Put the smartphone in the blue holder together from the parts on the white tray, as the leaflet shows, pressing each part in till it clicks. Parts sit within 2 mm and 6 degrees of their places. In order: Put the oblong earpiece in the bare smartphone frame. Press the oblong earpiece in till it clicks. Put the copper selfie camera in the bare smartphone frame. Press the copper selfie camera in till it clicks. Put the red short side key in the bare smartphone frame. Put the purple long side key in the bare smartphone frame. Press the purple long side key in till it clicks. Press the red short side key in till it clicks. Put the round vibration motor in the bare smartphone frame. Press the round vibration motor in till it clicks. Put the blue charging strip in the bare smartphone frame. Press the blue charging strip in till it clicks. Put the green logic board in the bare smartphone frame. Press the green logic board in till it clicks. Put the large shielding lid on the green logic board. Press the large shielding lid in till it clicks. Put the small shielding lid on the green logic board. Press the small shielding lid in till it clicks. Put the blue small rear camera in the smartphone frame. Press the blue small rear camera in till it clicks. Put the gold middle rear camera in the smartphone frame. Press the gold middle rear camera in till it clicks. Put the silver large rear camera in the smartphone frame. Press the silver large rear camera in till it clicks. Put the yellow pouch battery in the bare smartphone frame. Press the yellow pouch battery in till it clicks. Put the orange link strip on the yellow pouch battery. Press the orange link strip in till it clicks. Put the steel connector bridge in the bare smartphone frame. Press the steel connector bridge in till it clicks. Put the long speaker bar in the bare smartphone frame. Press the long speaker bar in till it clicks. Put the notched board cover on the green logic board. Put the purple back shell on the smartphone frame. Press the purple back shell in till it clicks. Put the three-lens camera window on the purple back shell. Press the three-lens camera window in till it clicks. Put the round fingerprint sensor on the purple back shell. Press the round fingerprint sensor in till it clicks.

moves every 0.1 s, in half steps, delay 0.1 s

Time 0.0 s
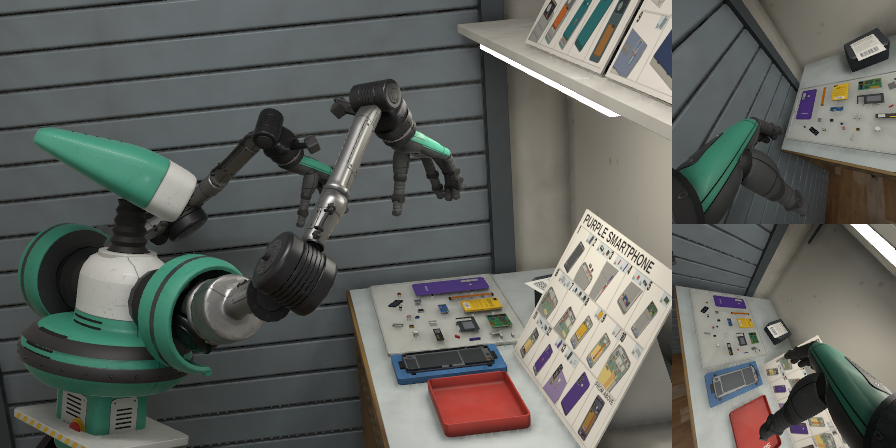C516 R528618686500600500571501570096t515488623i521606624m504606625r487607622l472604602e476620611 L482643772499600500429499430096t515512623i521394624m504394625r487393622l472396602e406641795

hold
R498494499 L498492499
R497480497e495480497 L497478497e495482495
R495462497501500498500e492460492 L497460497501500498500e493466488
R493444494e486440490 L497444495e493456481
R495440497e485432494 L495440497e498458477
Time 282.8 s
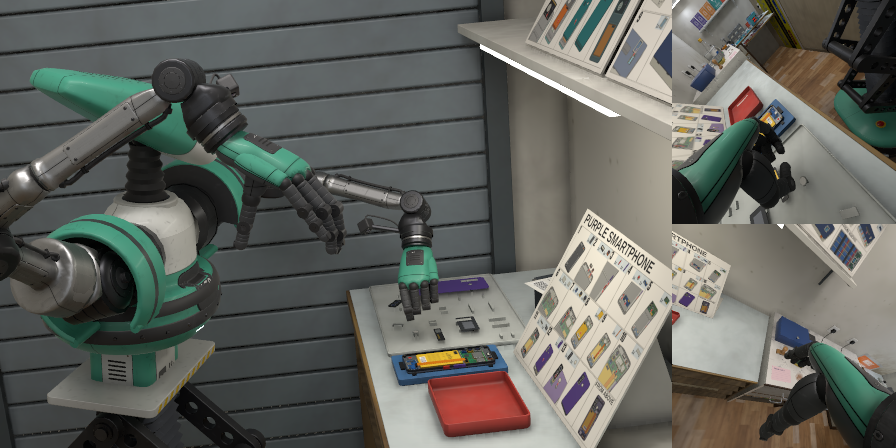C516 R480590549499600500597501476096t515488623i521606624m504606625r487607622l472604602e384584558 L521690741500600500515500599005t517467606i518438608m506457574r490460565l479461559e454622795

L477520582500518500500
L483528557500514500500
L489528533501508501500
L496516513501504501500
hold
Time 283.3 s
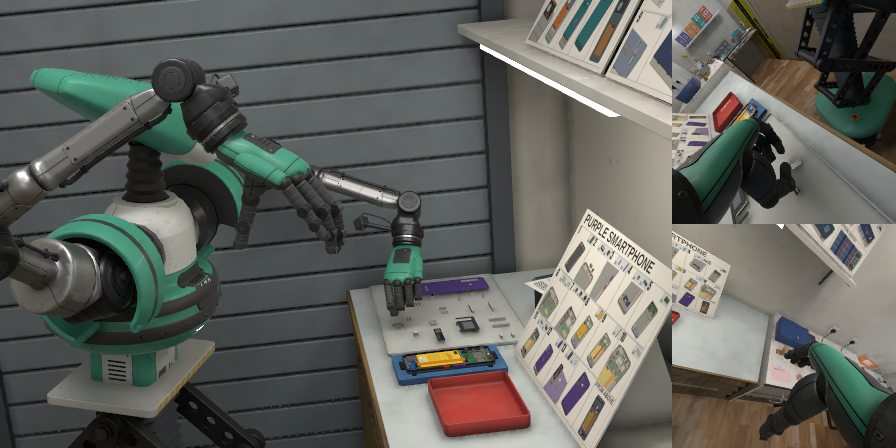C516 R480590549499600500597501475096t515488623i521606624m504606625r487607622l472604602e384584558 L516695759500600499528500596005t517467606i518438608m506457574r490460566l479461559e451618797

hold
hold
L500512500
L501524499501500499500
L500528497
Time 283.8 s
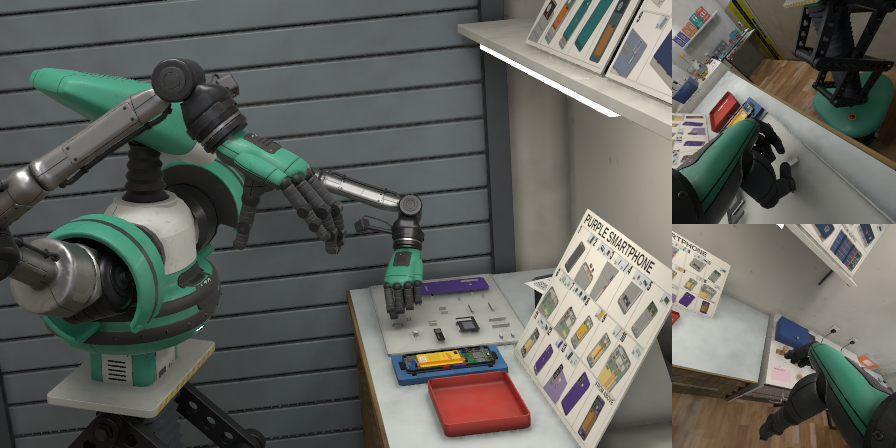C516 R480590549499600500597501475096t515488623i521606624m504606625r487607622l472604602e384584558 L516698759500600500528500596005t517467606i518438608m506457574r490460566l479461559e451619796

L500522497
L500516500500498500500
L500510500
hold
L500502500
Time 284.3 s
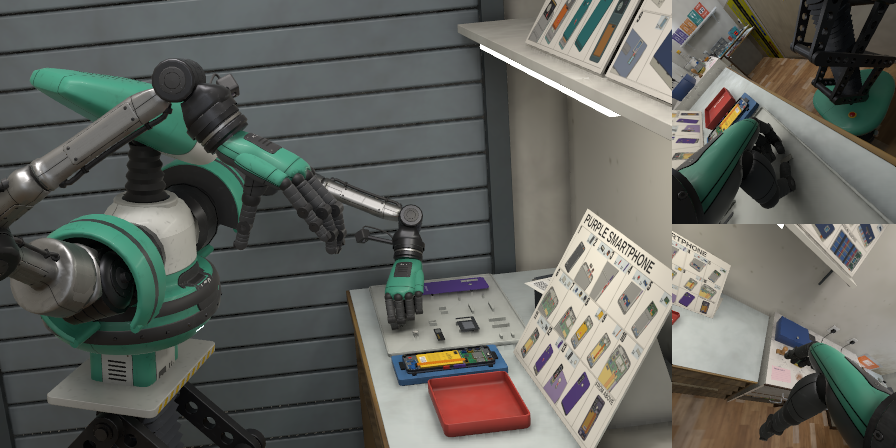C516 R480590549499600500597501476096t515488623i521606624m504606625r487607622l472604602e384584558 L516702759500600500527500596005t517467606i518438608m506457574r490460566l479461559e452621796

L500500500
hold
Lt500498500i500502500
Lt500495500i500504500
Li500504500
Li500504500
Li500505500
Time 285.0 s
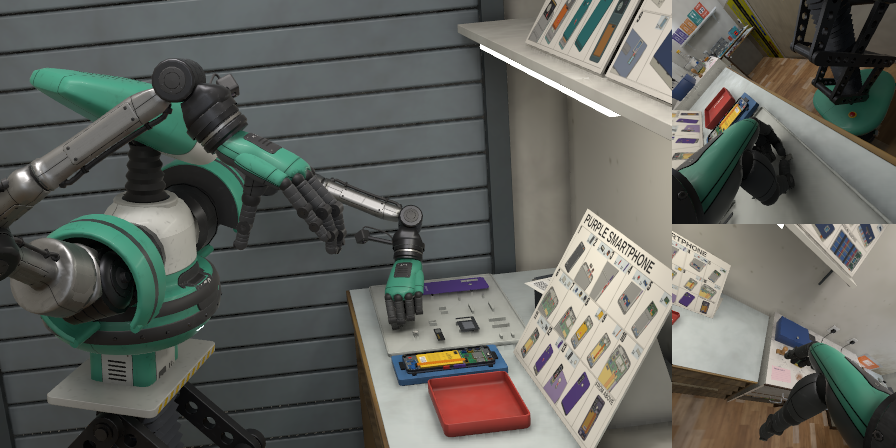C516 R480590549499600500597501475096t515488623i521606624m504606625r487607622l472604602e384584558 L516702759500600500528500596000t517463606i518442608m506457574r490460566l479461559e452621796

hold
Lt500499500i500502500
Lt500501500i500502499
Lt501499498i501503497m500500497r500500497l500500498
hold
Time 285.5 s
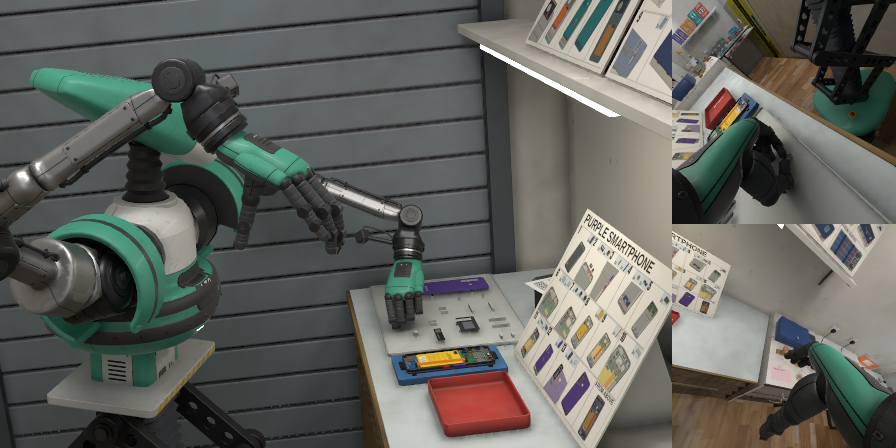C516 R480590549499600500597501475096t515488623i521606624m504606625r487607622l472604602e384584558 L516702759500600500528500596000t517463606i519445608m506457574r490460566l479461559e452621796

Lt501497499i501504499m500500497r500500497l500500497
L500496500t500497499m500500497r500500497
L500494500m500500497r500500497l501499498
L500488500m500500497r500500497l501499498
L500484500t500496499i500504498m500500497l500499498
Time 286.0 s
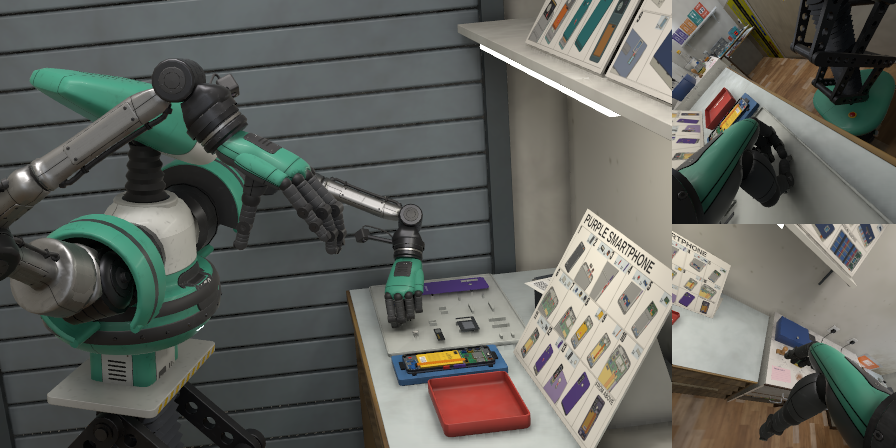C516 R480590549499600500597501476096t515488623i521606624m504606625r487607622l472604602e384584558 L516702759500600500528500596000t518463606i519447608m506457568r490460561l479460555e452621796

L500478500
L500478500m500499498r500499498l500499498
L500486500
hold
Lr499498499
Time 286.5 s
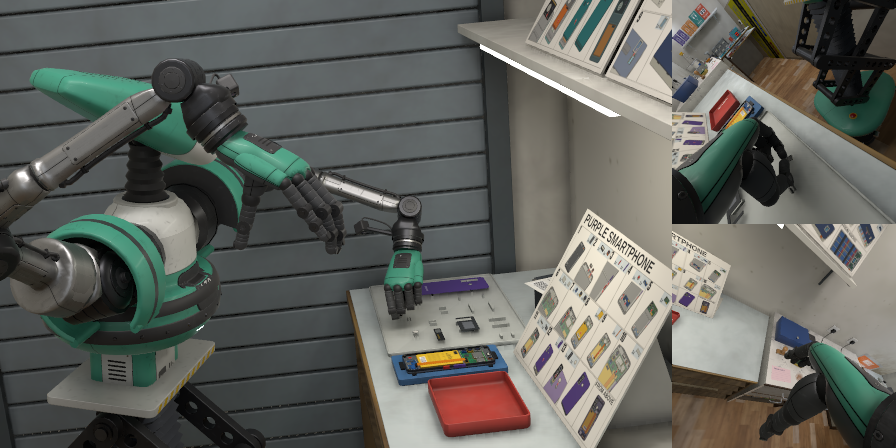C516 R480590549499600500597501475096t515488623i521606624m504606625r487607622l472604602e384584558 L516697759500600500527500596000t517462606i519447608m506456565r490459557l479458552e451619797

hold
L499498499
L500488497500492500500
L503480494500482500500
L506474487500472500500
L512474475500464500500e479486505
L517476464500460500500e483490504
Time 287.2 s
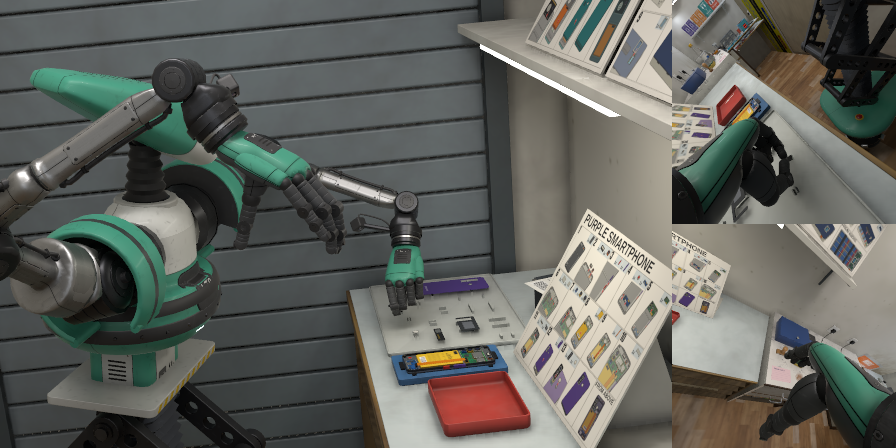C516 R480590549499600500597501476096t515488623i521606624m504606625r487607622l472604602e384584558 L517694758500600501517499599000t517462606i519447608m506456565r490458557l479458552e449616797

L522480455499458499500
L523488451499458501500
L526490451499460499500
L526492448499460499500
L525492449499458499500
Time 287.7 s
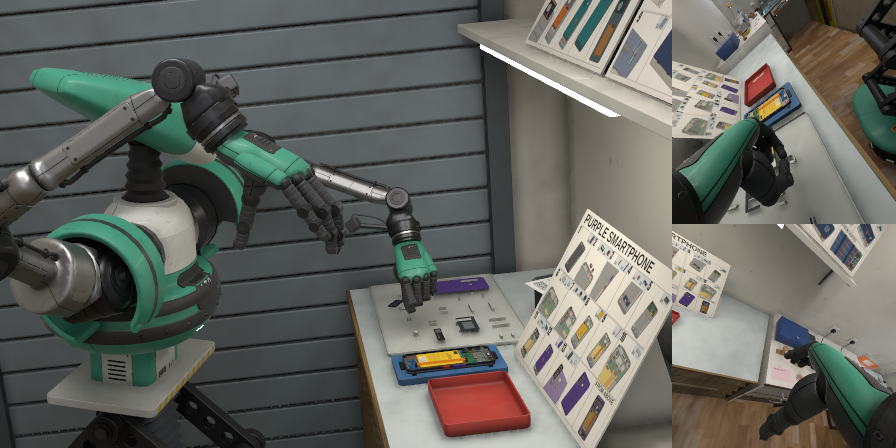C516 R480590549499600500597501475096t515488623i521606624m504606625r487607622l472604602e384584558 L522690747499600501481499598000t517462606i519447608m506456565r490458557l479458552e447615797

L525494449499458499500
L525496449500460500500
L525498449500460500500
L525498449500458500500
L525500449499458499500
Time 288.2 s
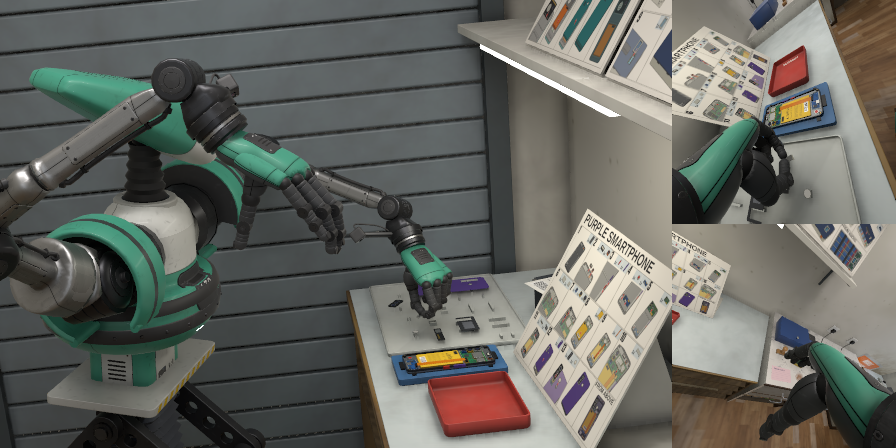C516 R480590549499600500597501475096t515488623i521606624m504606625r487607622l472604602e384584558 L529689734499600501448499585000t517462606i519447608m506456565r490458557l479458552e450617797

L523500448499458499500
L525500449499458499500
L525500449500458500500
L526500448500458500500
L527502449500458500500
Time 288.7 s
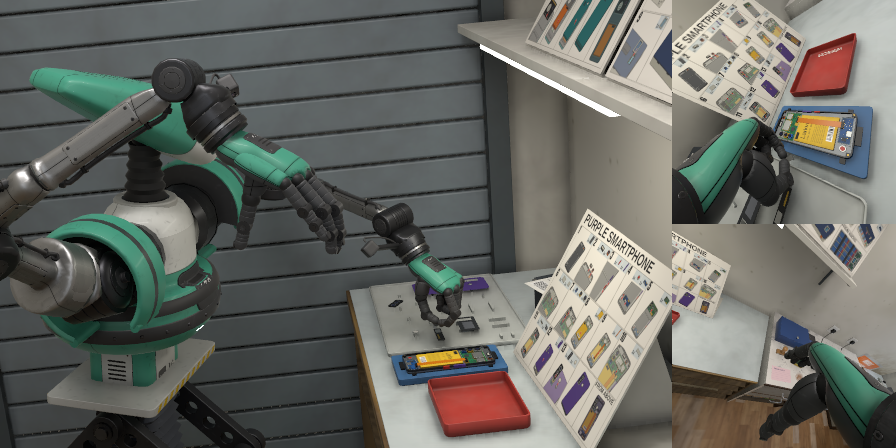C516 R480590549499600500597501475096t515488623i521606624m504606625r487607622l472604602e384584558 L535689721499600500421499561000t517462606i519447608m506456565r490458557l479458552e457626794

L526504451499458499500t501497499i501503499
L525504452500458497500m500500499
L522506455501458499500
L521510459500458500500t500497499
L517516467500458500500
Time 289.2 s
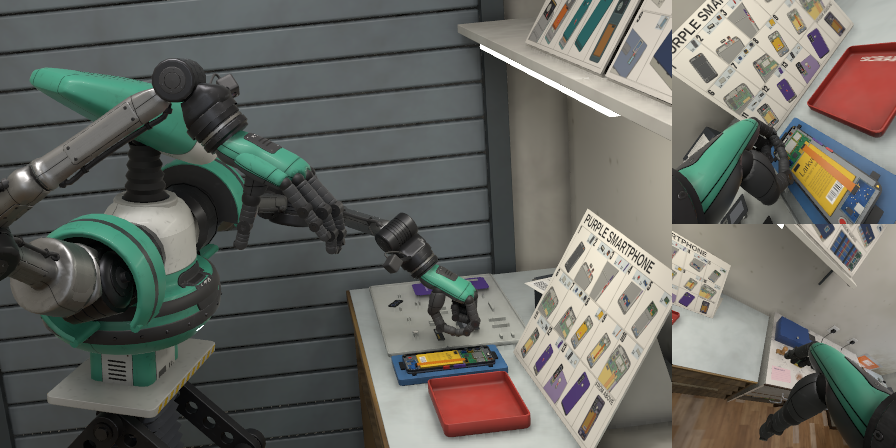C516 R480590549499600500597501475096t515488623i521606624m504606625r487607622l472604602e384584558 L541690708500600500404500528000t518461606i520449607m506456564r490458557l479458552e468640785

L512518475500460500500i500503498
L508518485500466500500
L504516493500476500500t501498499i500502499m500500501
L500510497501486499500t500498499m500500502r500501501l500501501
Lm500500503r500501502l500501502
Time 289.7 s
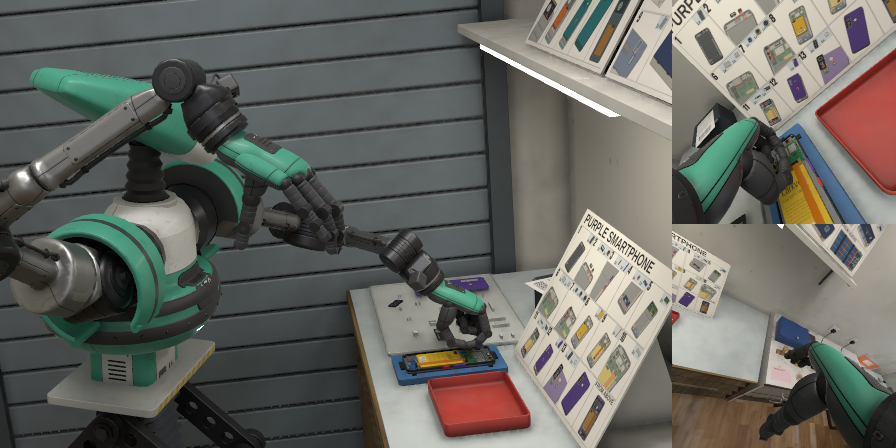C516 R480590549499600500597501476096t515488623i521606624m504606625r487607622l472604602e384584558 L544695703500600499400500497000t517460606i520449607m507456564r490458557l479458552e475649776

Lt500499499i500501499r500501502
L500500500m500500502r500500502
L500498503l501500501
L495490514496500502500t500502500i499497500m500500502r500500502l501500502
L489482530492500500500t500509502i499488501m500501504r500500503l500500502
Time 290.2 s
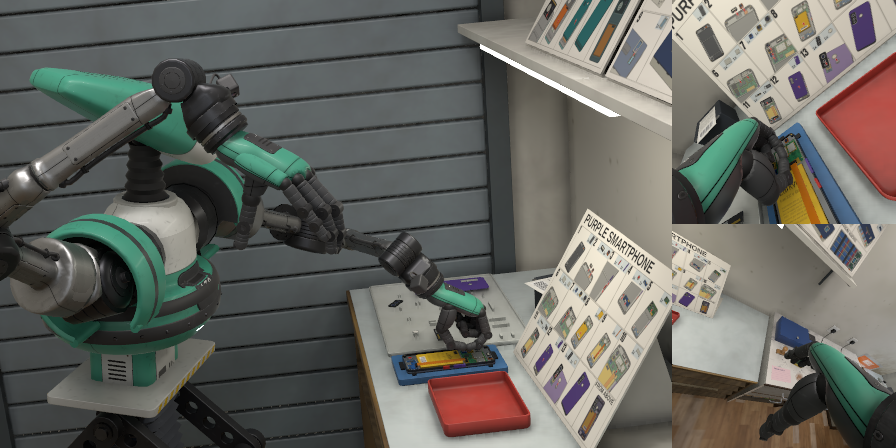C516 R480590549499600500597501475096t515488623i521606624m504606625r487607622l472604602e384584558 L544695703500600500400500495000t517461606i519449607m507456568r490459560l479459554e475650775

L480484555484500499500t500512502i498483501m500501504r500499504l500500503
L472494572482500499500t500512500i498486500m500501504r500500503
L470506575479500500500t500507500i499493500m500500503r500500502
L473518565479500500500t500503499l500501501
L482526543482500499500r500501501
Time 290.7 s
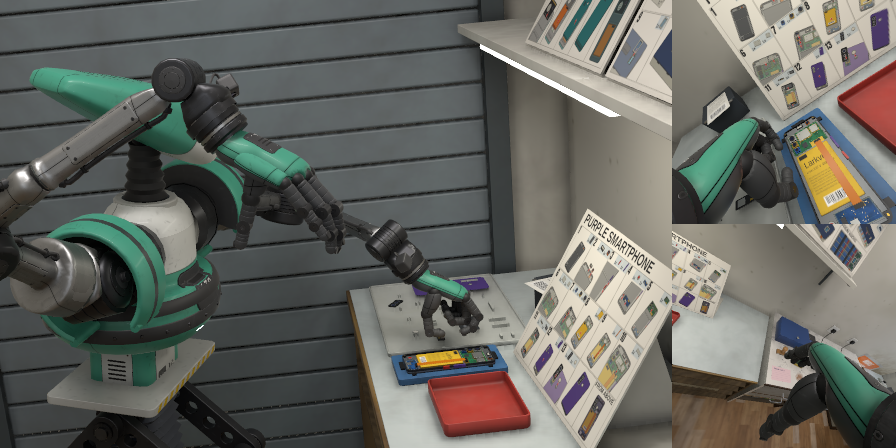C516 R480590549499600500597501476096t515488623i521606624m504606625r487607622l472604602e384584558 L539694717501599485400500495016t517475607i517431608m507457574r490459564l478460558e463637789

L493528523487500499500
L499520507r500501501l501500501
L500510503497500500500
Ll501500501
hold
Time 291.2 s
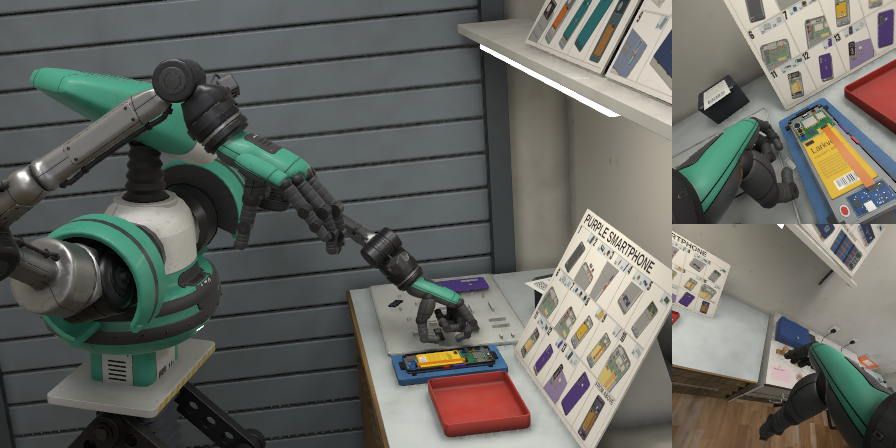C516 R480590549499600500597501476096t515488623i521606624m504606625r487607622l472604602e384584558 L537698721502597477400500495016t517475606i517431608m507457574r490460566l479460559e457630794

hold
L499508499501498501500
L499518499501496501500
L499520499
L500516500500498500500
L500512500
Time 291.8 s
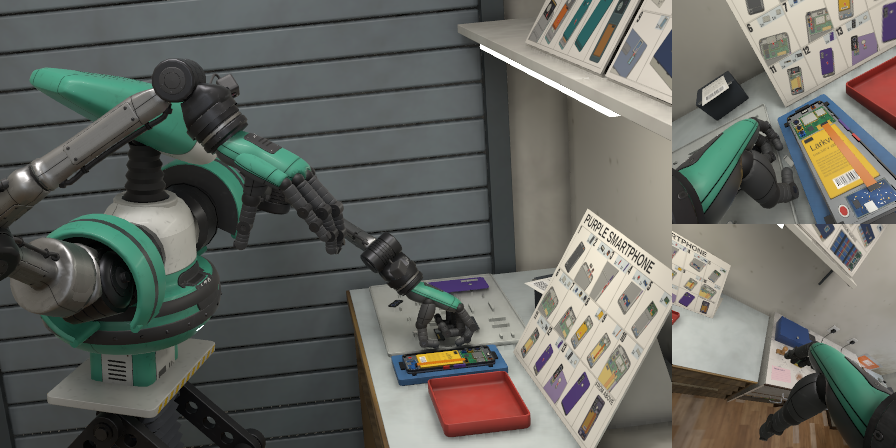C516 R480590549499600500597501476096t515488623i521606624m504606625r487607622l472604602e384584558 L537701721501598478400500493016t517475606i517431608m507457574r490460566l479461560e458631793

L500510500
L500508500
L500508500
hold
hold
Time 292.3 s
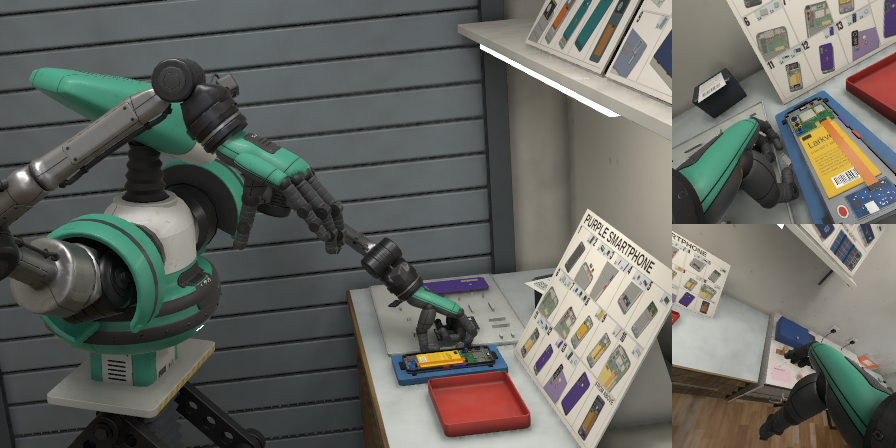C516 R480590549499600500597501475096t515488623i521606624m504606625r487607622l472604602e384584558 L537703721501597478400500492016t518475606i517431608m507457574r490460566l479461560e458633793

hold
Lt499497500i500503499
Lt499495501i500505500
Lt500495500
Li501505500
Li501505500
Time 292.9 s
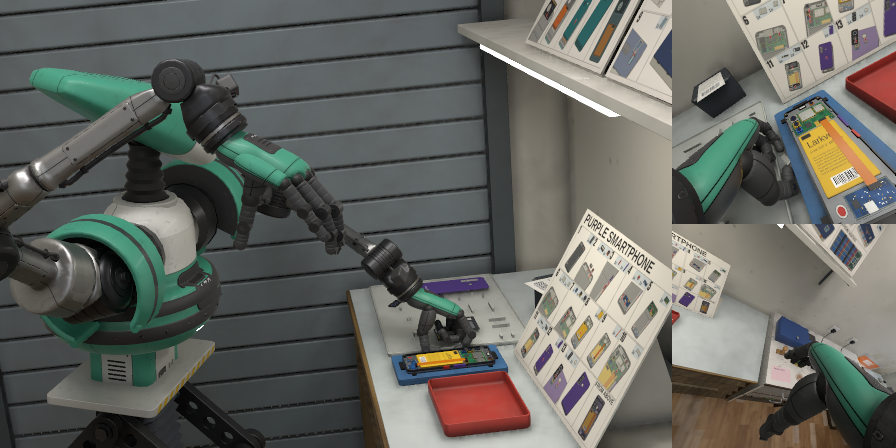C516 R480590549499600500597501475096t515488623i521606624m504606625r487607622l472604602e384584558 L537704721501597478400500492011t518472607i517435608m507457574r490460566l479461560e458633793

Lt499498500i501505500
Lt499501500i500501500
Lt499499499i500502498m500500499r500500499l500500499
L500500500t499497498i500503498m500500497r500500497l500500497
L500496500
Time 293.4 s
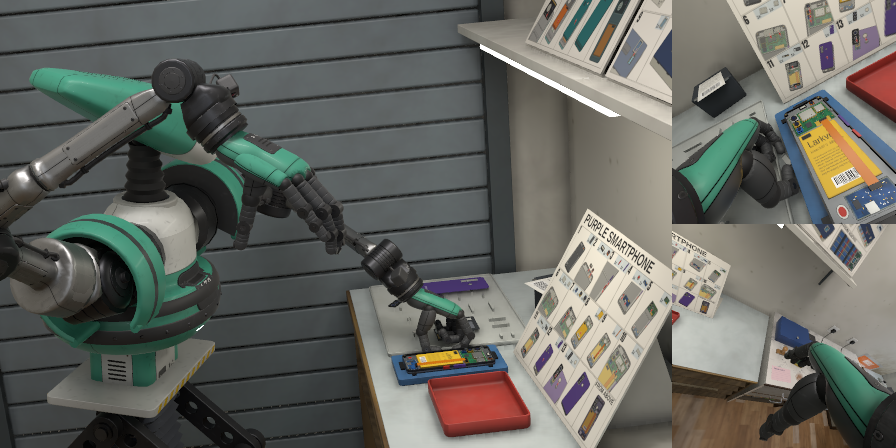C516 R480590549499600500597501475096t515488623i521606624m504606625r487607622l472604602e384584558 L537704721501597478400500492009t519471606i518439608m507457573r490460565l479460559e458633793

L501492501t499496499i501504499m500500497r500500497l501500497
L501488501t499497499m500500497r500500497
L500486500t499499499i500503499m500500497l500500498
L499482499r500499498l500499498
L500480500m500499499l500499499
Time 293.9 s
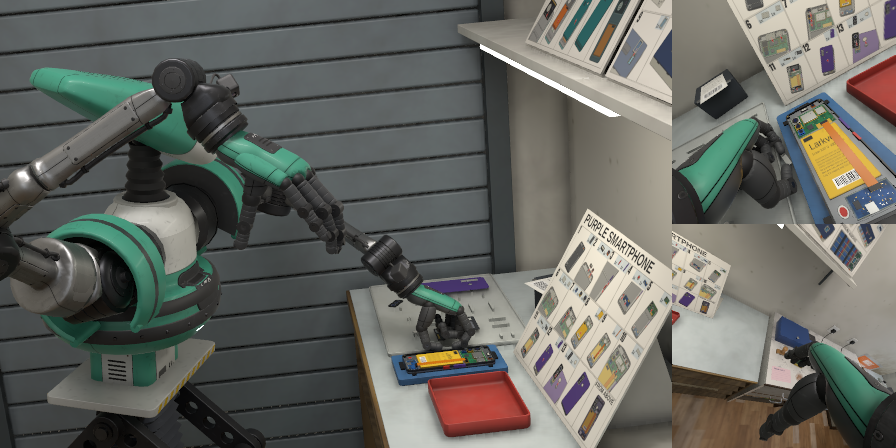C516 R480590549499600500597501476096t515488623i521606624m504606625r487607622l472604602e384584558 L537702721501597478400500492008t518470607i518438608m507457568r490460561l479460555e458632793

L500478500t500499499
L499480499
hold
L500496500
hold
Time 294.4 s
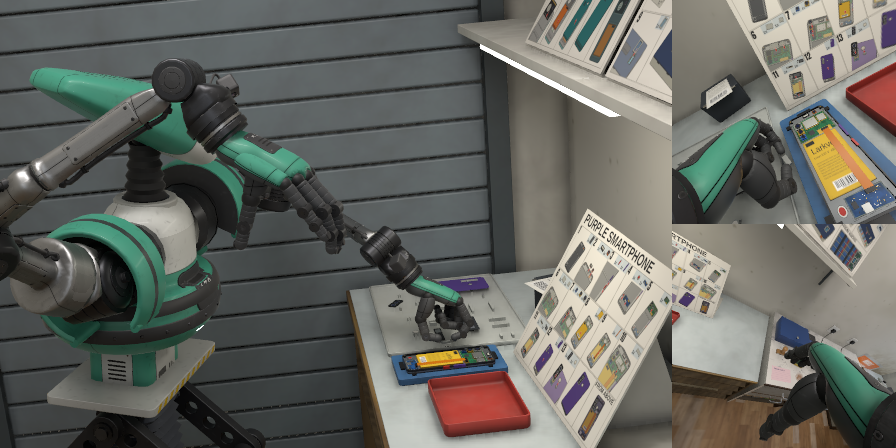C516 R480590549499600500597501475096t515488623i521606624m504606625r487607622l472604602e384584558 L537697721501597478400500492008t518470607i518438608m507456568r490459560l479459554e457630794

L500498500
hold
hold
hold
L500498500
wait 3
L500492503500508500500
L499486504500516500500
L496480510500528500500
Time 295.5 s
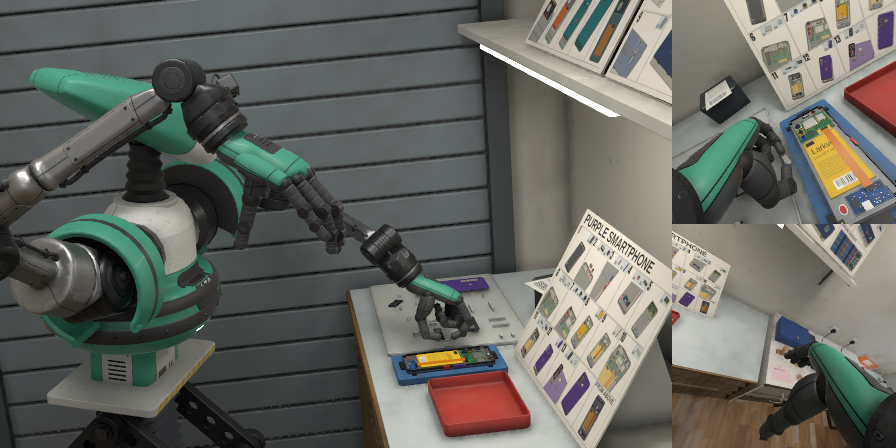C516 R480590549499600500597501476096t515488623i521606624m504606625r487607622l472604602e384584558 L537696721501597478400500496008t518470607i518438608m507456568r490459560l479459554e457629794

L491480513500536500500
L485482522500538500500
L476488527500538500500
L469494528500538500500
L466498528500540500500
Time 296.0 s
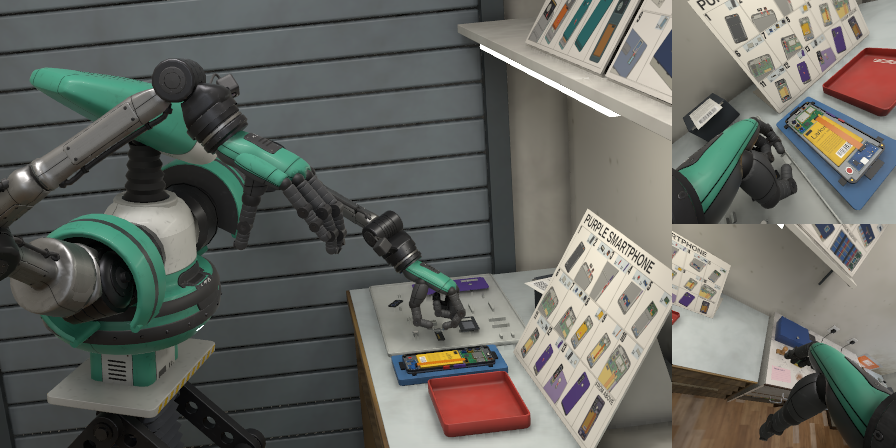C516 R480590549499600500597501476096t515488623i521606624m504606625r487607622l472604602e384584558 L533692726494598479404499526008t518470607i518438608m507456568r490459560l479459554e452619796

L464502527500540500500
L466504526500540500500t501498499i501504498
L466506523499538501500
L467508519499538501500t501497499i501505498m500500499r500499499
L471512514500540500500l500500499
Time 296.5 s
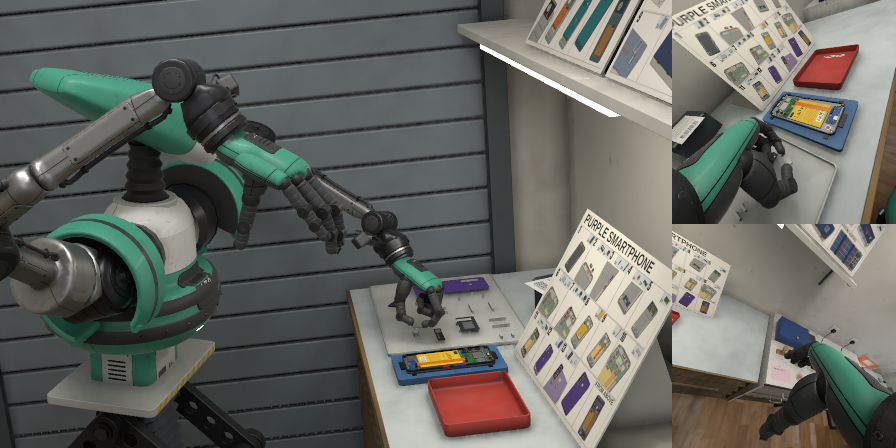C516 R480590549499600500597501476096t515488623i521606624m504606625r487607622l472604602e384584558 L524693733487597482418500557008t519470607i518438608m507456568r490459560l479459554e447610797

L475516510500542500500t500498499i501504499
L483518506500540500500r499500500l500500501
L489518503500538500500m500500501
L493516502500532500500i500504498r500500501
L497514500499524501500
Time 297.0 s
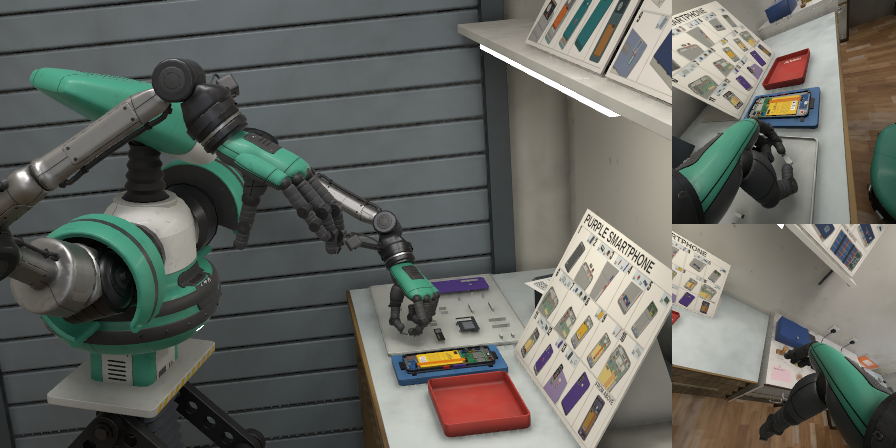C516 R480590549499600500597501476096t515488623i521606624m504606625r487607622l472604602e384584558 L519697735482597487442500581008t519470607i518438609m507456567r490459560l478459554e448614797

L499508499500512500500
L500502500500504500500
hold
hold
L500508500
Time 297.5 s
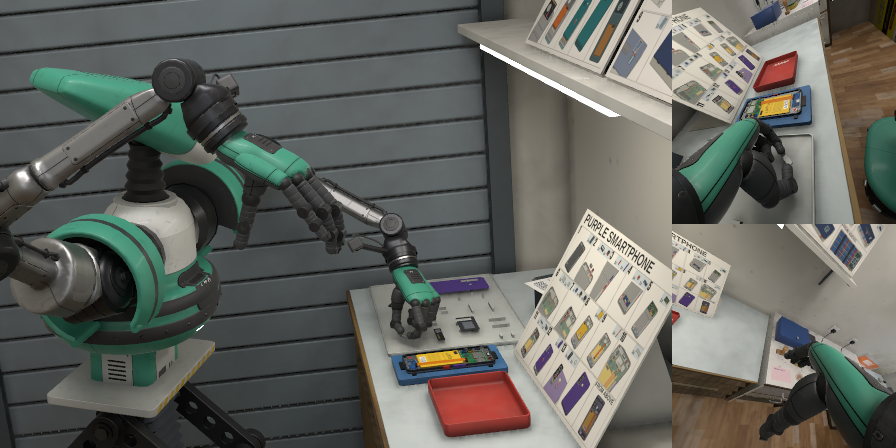C516 R480590549499600500597501476096t515488623i521606624m504606625r487607622l472604602e384584558 L518699735480597488448500586008t519470607i518438609m507456568r490458560l478459555e450617797

L500516500
L500520500501500499500
L500516500
L500512500
L500508500
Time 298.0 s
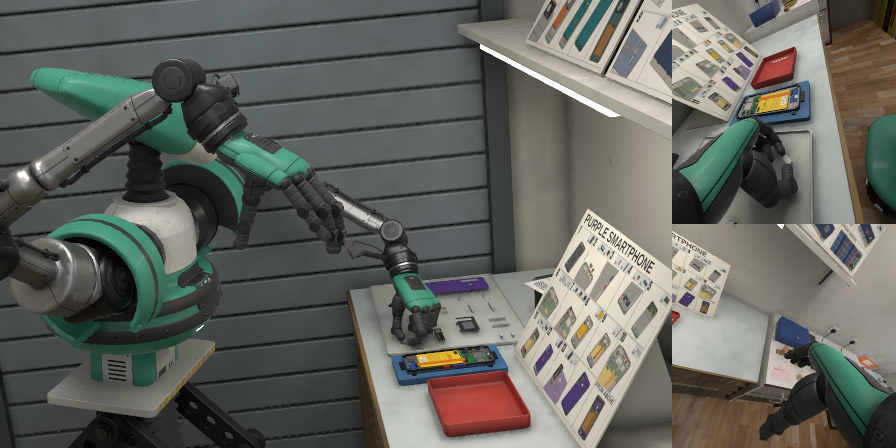C516 R480590549499600500597501476096t515488623i521606624m504606625r487607622l472604602e384584558 L518702735481598488449500586008t519470607i518439609m507456568r490458560l478459555e451619797

hold
hold
hold
Lt499499499i500502499
Lt499500500i500500501
Lt500501500i500499500
